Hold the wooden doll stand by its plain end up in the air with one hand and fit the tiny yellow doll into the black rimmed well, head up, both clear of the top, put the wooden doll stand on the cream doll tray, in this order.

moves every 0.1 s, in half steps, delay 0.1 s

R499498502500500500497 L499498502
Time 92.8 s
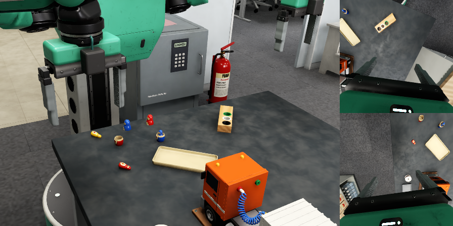C528 R466575388500600500581500559110e378533416 L580568470500600500580500560110e597526561

R500500509500498500500 L495502504500494500500
R497506519500496500489 L491508509500484500492
R495514534500494500500 L483518514500466500500
R493522549500490500488 L475526520500448500493
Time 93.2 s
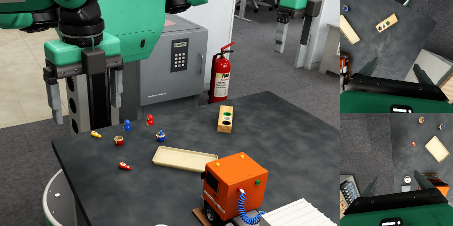C528 R466576391500600500579500561098e377533416 L578570470500600500574500567102e597526561

R492530564500486500500 L470534522500436500500
R490534572500486500489 L466538525500432500494e503502511
R489536574500486500500 L466538525500430500500e502498513
R491536575500484500489 L466536525500428500493e501500510
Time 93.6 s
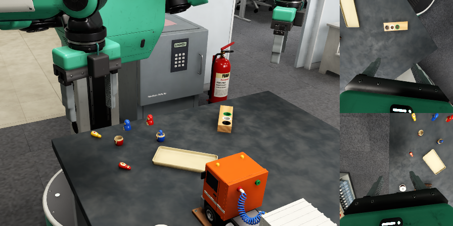C528 R464583405500600500573501569075e373536417 L572578475500600500534500594089e598527564

R491536575501484498500 L466538525500428500500e502502508
R491536575503484499489 L466538525500428500493
R490534577502484501500 L465538526500428500500
R491536575500484500489e498506499 L466538525500430500494
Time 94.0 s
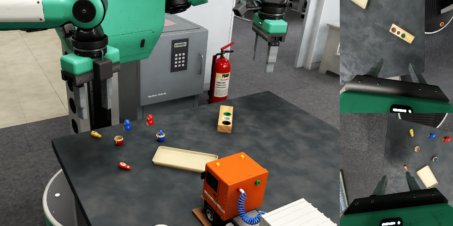C528 R462592421500600500564500577053e369539417 L564586480500600500479500598075e599526566

R491536575500484500500e501504498 L466538525500430500500
R491534575500484500491e509508496 L466538525500430500493
R492538573502484501500e511510492 L466538525500428500500
R490540568502486501497 L468538525500428500497
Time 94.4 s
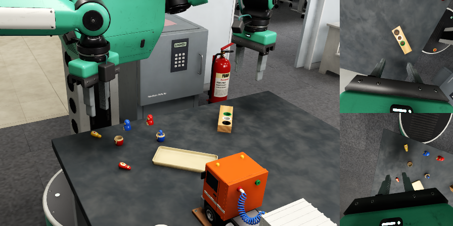C528 R460600438500600499554501584033e370540417 L556596485500600501431500573062e599527567

R492546560500488500500 L469544524498436499500
R493552549500492500500 L470550520498444499500e500508488
R495554538501494498500 L477558517500456500500e502512485
R495552529501494498500 L481564514500468500500e504522484
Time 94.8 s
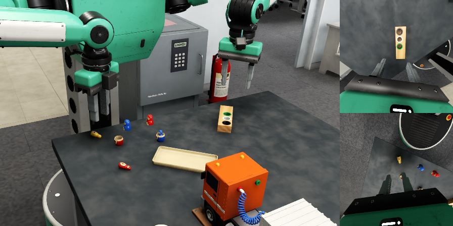C528 R459611449500600500547501588030e373544415 L550606490500600500406500534059e599528566

R496542520 L484556512500480500500e504524484
R499528513 L489538508500488500500e502516488
R500514509 L495518504500492500500
L498504503
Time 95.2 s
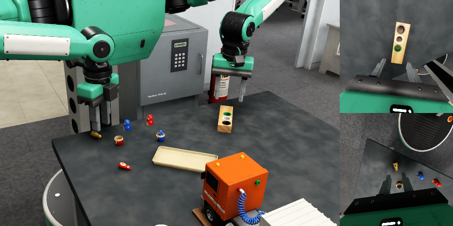C528 R458620453500600500545500589030e376548414 L547617492500600500402500520059e599532563

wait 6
R499498502
hold
hold
R498504503500498500500 L499504502
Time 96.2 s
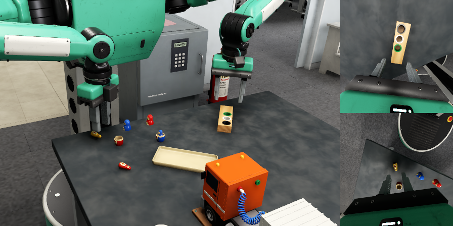C528 R458620453500600500545500589030e376548414 L547617492500600501402500519059e599532562

R496510503 L499512502
R495520504 L498522503
R497526505499498502500 L498528503497498501500
R498526503 L498528503
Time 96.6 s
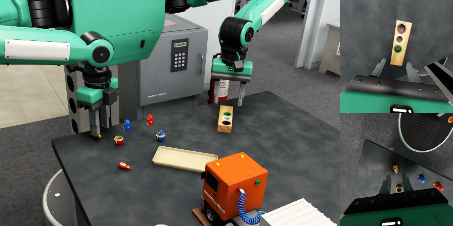C528 R458623454500600500544500590030e376550414 L547621492500600500402500519059e600534562

R498522503 L499524502
R496516503 L497518501
R497510501e503500499 L497510501
R499504502 L499504502
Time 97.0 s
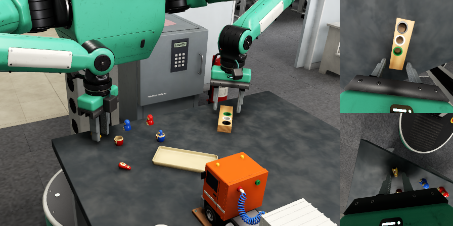C528 R457628454499600500543500590030e377553413 L547626492500600500402500518059e600537561

R501500503 L501502503
hold
hold
R499498502500500500470 L499498502500500500460
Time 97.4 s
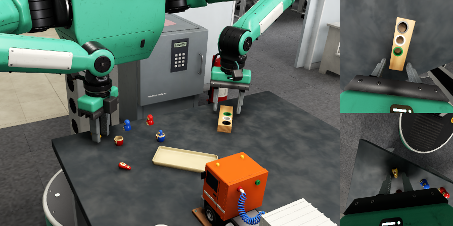C528 R458628454499600500543500590030e377552413 L547627492500600499402500518059e600537561

L499498502500500500460
L499498502500500500460
L499498502500500500490
L499498502500500500490
R500490500 L499490502500500500490
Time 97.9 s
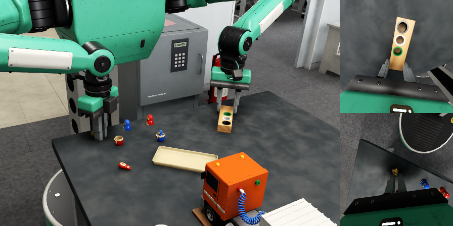C528 R457628454499600500543500590009e377552413 L547627492500600500402500518037e600537561

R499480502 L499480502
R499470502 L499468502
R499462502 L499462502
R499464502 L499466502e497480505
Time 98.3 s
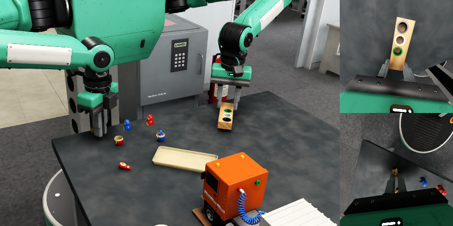C528 R458625454500600500543500590009e377550413 L547623492500600500402500518037e600536562

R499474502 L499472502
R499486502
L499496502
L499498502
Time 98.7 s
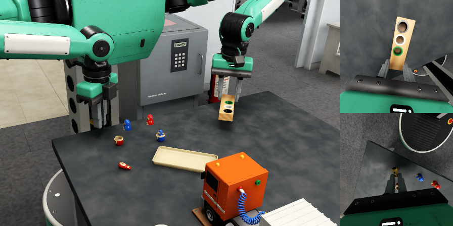C528 R457619454499600500543500590009e376548414 L547617492500600500402500518037e600532563

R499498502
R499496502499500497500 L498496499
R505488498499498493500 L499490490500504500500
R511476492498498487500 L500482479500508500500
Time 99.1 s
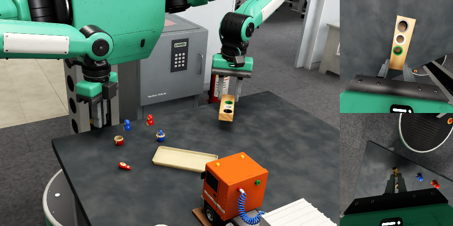C528 R458618454501600500543500590009e375548414 L547617492500600500402500519037e600532563

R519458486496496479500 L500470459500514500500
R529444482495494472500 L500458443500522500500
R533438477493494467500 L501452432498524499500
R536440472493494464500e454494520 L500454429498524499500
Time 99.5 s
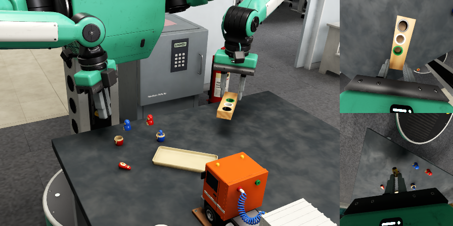C528 R463609450518598497539496592009e369546416 L547610481500600500405500531037e598530557

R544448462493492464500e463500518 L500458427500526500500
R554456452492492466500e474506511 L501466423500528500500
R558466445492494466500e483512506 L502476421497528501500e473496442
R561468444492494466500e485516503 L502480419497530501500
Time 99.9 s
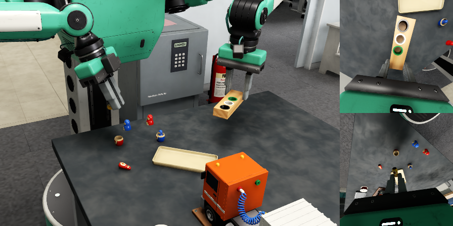C528 R474598441544590493532492594009e361546420 L547602464500600501413499550037e593528545

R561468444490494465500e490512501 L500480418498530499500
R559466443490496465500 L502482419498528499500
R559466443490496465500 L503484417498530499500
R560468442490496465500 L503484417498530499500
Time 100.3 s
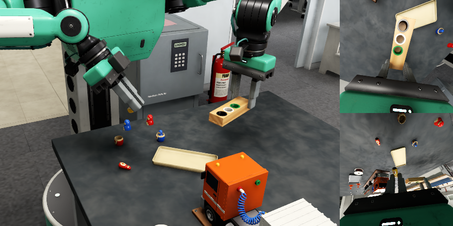C528 R489590426568572489525491596009e359550420 L547598443500600500429500571037e583529528

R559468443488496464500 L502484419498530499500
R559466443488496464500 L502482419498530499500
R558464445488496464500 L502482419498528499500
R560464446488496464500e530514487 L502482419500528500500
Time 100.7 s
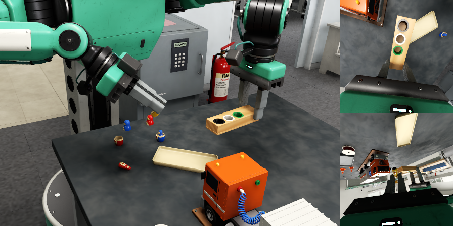C528 R500584414584553487520492598009e361553419 L548595426500600500445500583037e576532517

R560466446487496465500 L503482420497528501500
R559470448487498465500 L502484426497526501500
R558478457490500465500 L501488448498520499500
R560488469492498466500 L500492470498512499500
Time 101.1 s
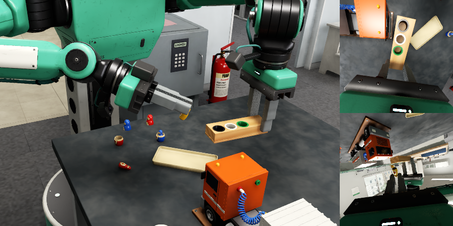C528 R515576401596525485516497599009e369560416 L548592408500600501464499593037e558536501

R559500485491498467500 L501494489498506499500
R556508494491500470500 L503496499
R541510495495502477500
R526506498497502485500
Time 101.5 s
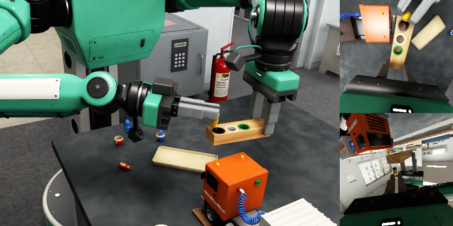C528 R525577398599505485515500599009e377577415 L548591406500600500467500594037e556536500

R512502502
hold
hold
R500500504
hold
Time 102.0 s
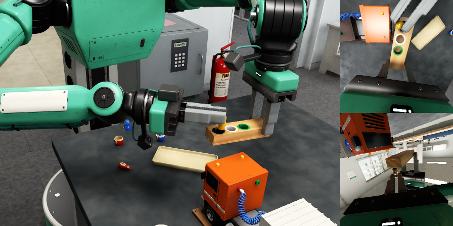C528 R527577397599500485515500599009e381586416 L548591406500600500467500594037e556536500

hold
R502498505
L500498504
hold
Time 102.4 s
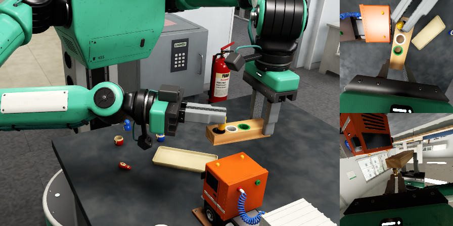C528 R528578397599500485515500599009e381586416 L548591406500600500467500594037e556536500

hold
R498496508501500498500
R496498511
R497502510
R499506506e504518505
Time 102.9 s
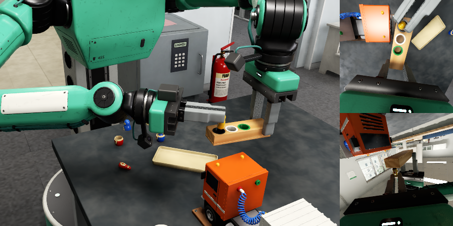C528 R527578398599499485515499599009e381588417 L548591406500600500467500594037e556536500

R500510504e504520505
R501512503e503512502
R501512503498500499500e503508502
R500514504
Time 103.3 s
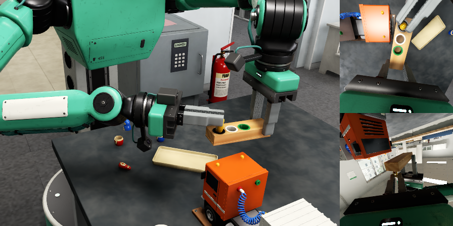C528 R527580399599499485515499599009e381591418 L548591406500600500467500594037e556537500

R498512503
R501508503 L500498504
R501504503
hold
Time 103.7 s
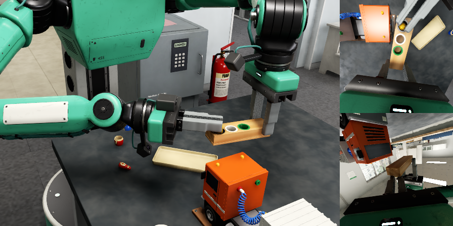C528 R527583399599499485515500599009e381593419 L548591406500600500467500594037e556537500

hold
hold
hold
R501498503500500500514
hold
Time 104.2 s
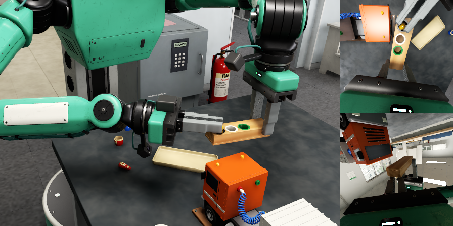C528 R527583399599499485515500599009e380593419 L548591406500600500467500594037e556537500

R500496504
hold
hold
R494498503
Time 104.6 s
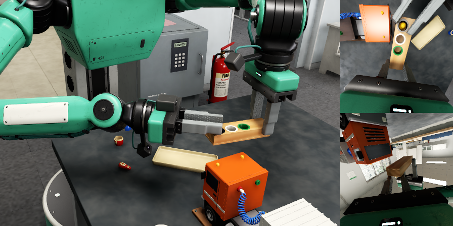C528 R527583399599499485515500599023e380593419 L548591406500600500467500594037e556537500

R485496506
R468490508
R451486510 L499498506
R440478513 L491504511500506500500
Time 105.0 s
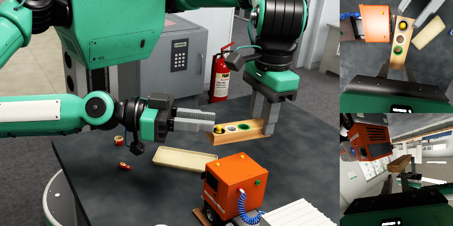C528 R522582399599499485515499599023e377592420 L548591406500600500467500594037e556537500

R435472514 L483512518500512500500
R450476511 L472524530500522500500
R470486509 L463534539500530500500
R487492507 L455540544500534500500
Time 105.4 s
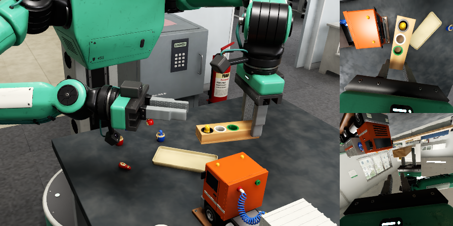C528 R509578401599499485515499599023e364587422 L543596411501600500479500598037e560537502

L451542546500536500500e522506514
L451540544500536500500
L452542542500534500500
L461546538500530500500
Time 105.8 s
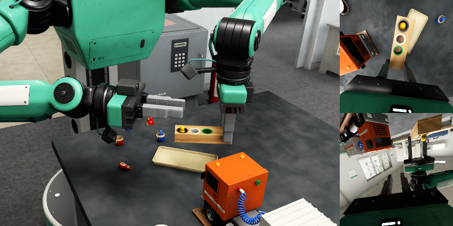C528 R508577402599499485515499599023e362586423 L531607421502600499510501600037e567539507

R501498503 L469550531500524500500
L476552523501516503500
L484550516501508503500
L491538511500506500500
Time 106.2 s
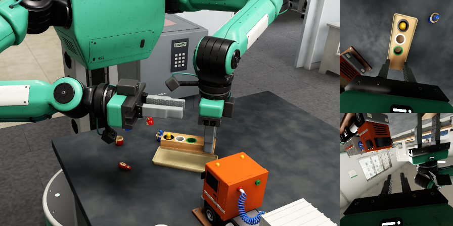C528 R508577402599499485515499599023e362586423 L526617425501600499522501597037e568543507

L496524507
hold
L500500504
hold
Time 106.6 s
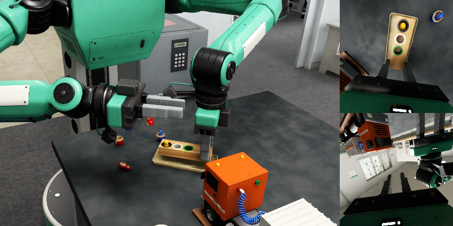C528 R508577402599499485515499599023e362586423 L525622427501600499524500597037e568546507

hold
L499502502
L500506500500498500500
L502510501
L501510503500498500500
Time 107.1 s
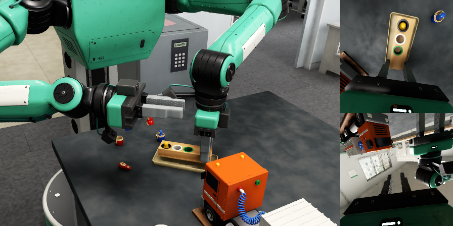C528 R508577402599499485515499599023e362586423 L525623426501600499524500597037e568546507

L501510503
L499510502
L499506502
L501502503
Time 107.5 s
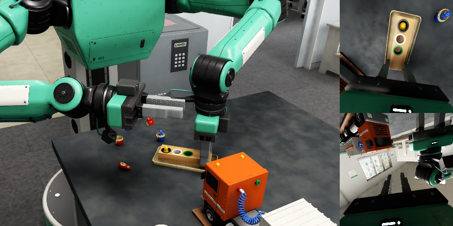C528 R508577402599499485515499599023e362586423 L525626426501600500523500597037e568548506

L501500503
hold
hold
L501500503500500500510
hold
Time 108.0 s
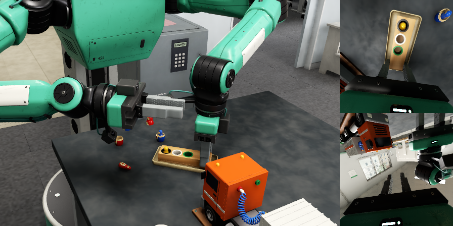C528 R508577402599499485515499599023e362586423 L525626426501600499523500597037e568548506

hold
hold
L501490503
L500480504
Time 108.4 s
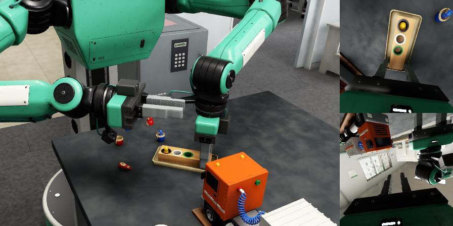C528 R508577402599499485515499599023e362586423 L525626426501600500523500597047e568549506

L498460503
L499436502
L501418503
L500410504
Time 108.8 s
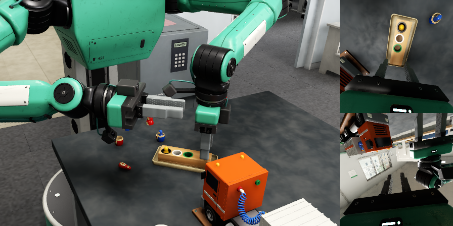C528 R508577402599499485515499599023e362586423 L525616426501600499523500597047e568542508

L500416504e494456506
L501436503
L499460502
L499482502
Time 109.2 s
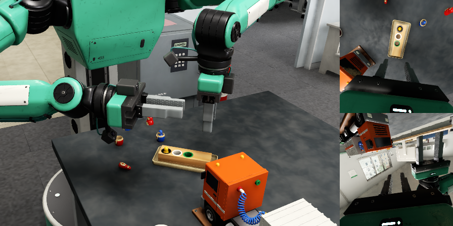C528 R508577402599499485515500599023e362586423 L525601426501600499523500597047e568535509

hold
hold
hold
hold
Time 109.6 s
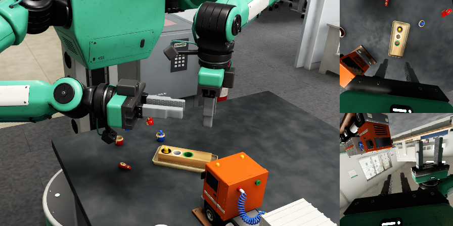C528 R508577402599499485515499599023e362586423 L525599426501600500523500597047e568534509

hold
hold
hold
hold
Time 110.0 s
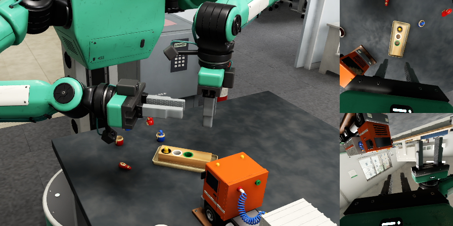C528 R508577402599499485515499599023e362586423 L525599426501600500523500597047e568534509

hold
hold
hold
hold
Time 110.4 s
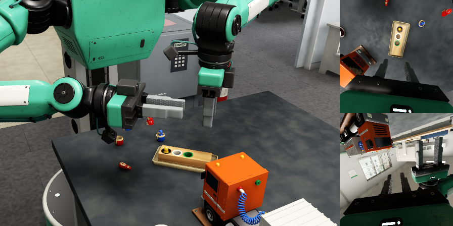C528 R508577402599499485515499599023e362586423 L525599426501600500523500597047e568534509

done
